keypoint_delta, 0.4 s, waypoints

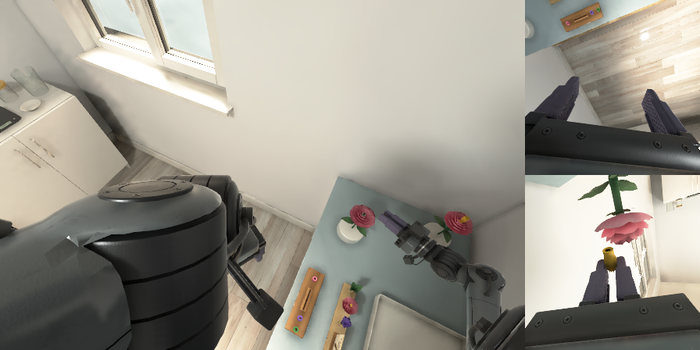R 421 742 325, -58 16 80, -81 -5 -58, 15. L -56 393 81, 0 100 0, -85 0 -53, 94. Base. Camera 1757, 0 83 56, 100 0 0

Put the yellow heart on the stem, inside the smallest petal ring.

R458518509507432506516436516 L500500500 B500500500
